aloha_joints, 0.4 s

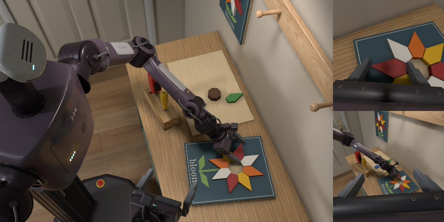R joints 49 62 -27 127 -56 24 -109, 424 -53 487, 14 91 -39, 99 -10 14, 110. L joints 24 49 -55 82 -7 -28 -111, 602 292 37, 71 -3 -70, -5 -100 0, 81. Torso joints 839. Base. Camera 525 -348 1340, -17 49 -86, 96 26 -4
[0.412, 0.850, -0.953, 1.430, -0.130, -0.489, -1.937, 0.73, 0.853, 1.086, -0.468, 2.218, -0.977, 0.424, -1.910, 1.00, 0.839, 0.000, 0.000, 0.000]

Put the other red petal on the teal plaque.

[0.414, 0.847, -0.952, 1.423, -0.134, -0.487, -1.936, 0.87, 0.854, 1.085, -0.468, 2.218, -0.977, 0.424, -1.910, 1.00, 0.839, 0.000, 0.000, 0.000]
